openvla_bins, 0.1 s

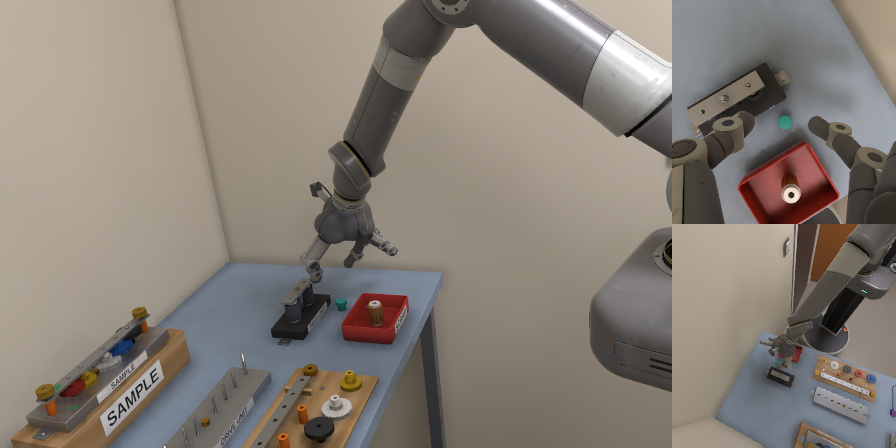R -3 85 1333, -14 71 69, 81 -32 49, 59, tips 0 -45 176, 30 124 157, 0 37 178, -30 125 157. Base. Camera 1527, -13 -92 -37

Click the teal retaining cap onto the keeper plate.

130 134 131 132 117 123 84 128 130 128 128 128 128 128 130 129 128 128 127 128 128 128
